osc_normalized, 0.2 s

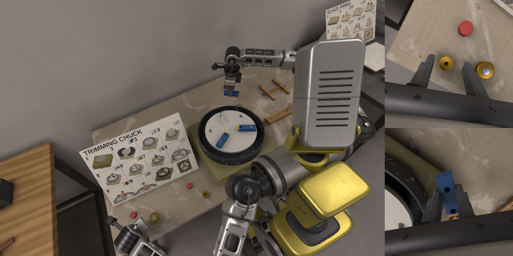R 519 -25 168, 1 0 -100, 76 -65 1, 23. L 157 622 47, 36 12 -93, 31 -95 0, 48. Base. Camera -108 385 895, 57 -16 -80, -42 -90 -12

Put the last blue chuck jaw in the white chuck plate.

[-0.186, 0.192, 0.123, 0.007, 0.006, -0.372, 0.76, 0.000, 0.000, 0.000, 0.000, 0.000, 0.000, 0.13, 0.000, 0.000, 0.000]
